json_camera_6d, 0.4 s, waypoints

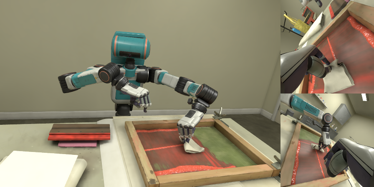R 18 74 892, 24 94 23, 92 -15 -36, 0, tips 21 45 80, 18 50 119, 6 37 87, -9 31 78, -20 32 71. L 193 202 888, 2 99 17, 85 -11 52, 0, tips 13 -39 122, 17 -54 121, 7 -33 70, -8 -29 64, -17 -31 57. Camera 504, 10 -94 -34
{"right": {"position": [0.018, 0.074, 0.892], "rotation": [0.300, -0.300, 0.906, 0.922, -0.151, -0.356], "gripper": 0.000, "thumb": [0.021, 0.045, 0.080], "index": [0.018, 0.050, 0.119], "middle": [0.006, 0.037, 0.087], "ring": [-0.009, 0.031, 0.078], "little": [-0.020, 0.032, 0.071]}, "left": {"position": [0.193, 0.202, 0.888], "rotation": [-0.528, -0.134, 0.839, 0.849, -0.105, 0.518], "gripper": 0.000, "thumb": [0.013, -0.039, 0.122], "index": [0.017, -0.054, 0.121], "middle": [0.007, -0.033, 0.070], "ring": [-0.008, -0.029, 0.064], "little": [-0.017, -0.031, 0.057]}}

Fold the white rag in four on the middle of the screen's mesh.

{"right": {"position": [0.018, 0.074, 0.892], "rotation": [0.300, -0.300, 0.906, 0.922, -0.151, -0.356], "gripper": 0.000, "thumb": [0.021, 0.045, 0.080], "index": [0.017, 0.049, 0.119], "middle": [0.006, 0.036, 0.087], "ring": [-0.009, 0.031, 0.078], "little": [-0.020, 0.032, 0.071]}, "left": {"position": [0.184, 0.212, 0.887], "rotation": [-0.528, -0.134, 0.839, 0.849, -0.105, 0.518], "gripper": 0.000, "thumb": [0.017, -0.057, 0.114], "index": [0.020, -0.037, 0.114], "middle": [0.007, -0.032, 0.069], "ring": [-0.008, -0.029, 0.063], "little": [-0.017, -0.031, 0.057]}}
